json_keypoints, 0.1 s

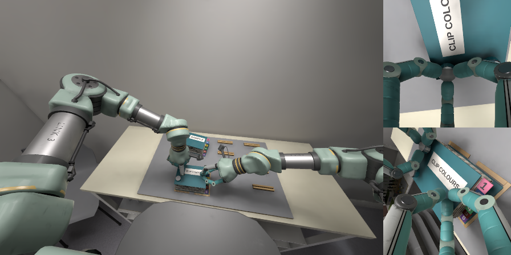R 397 -3 88, 0 77 -64, 0 -64 -77, 5, tips 0 -11 147, 8 5 147, -9 5 147. L 427 109 80, 0 0 -100, -94 -34 0, 18, tips 0 18 132, 15 -8 132, -15 -8 132. Base. Camera 109 12 625, 74 11 -67, 15 -99 0
{"right": {"points": [396.8, -95.5, 165.2, 396.9, 4.6, 97.9, 396.9, -11.1, 79.0], "thumb": [0.0, -10.7, 146.5], "index": [8.2, 5.2, 146.8], "middle": [-9.0, 5.3, 146.7]}, "left": {"points": [426.5, 109.8, 200.3, 408.5, 103.0, 80.3, 444.5, 116.0, 80.3], "thumb": [0.0, 17.6, 131.9], "index": [14.7, -7.9, 131.9], "middle": [-15.2, -8.1, 132.1]}, "base": [0.0, 0.0, 0.000]}

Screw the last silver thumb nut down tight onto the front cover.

{"right": {"points": [396.5, -95.4, 163.7, 396.5, 6.0, 97.8, 396.5, -12.6, 75.6], "thumb": [0.0, -10.3, 146.7], "index": [9.3, 8.3, 148.2], "middle": [-10.5, 10.1, 147.5]}, "left": {"points": [426.9, 109.4, 199.1, 415.6, 113.0, 79.2, 437.6, 105.2, 79.1], "thumb": [0.0, 14.8, 130.4], "index": [10.5, -5.2, 130.2], "middle": [-11.2, -6.4, 129.4]}}
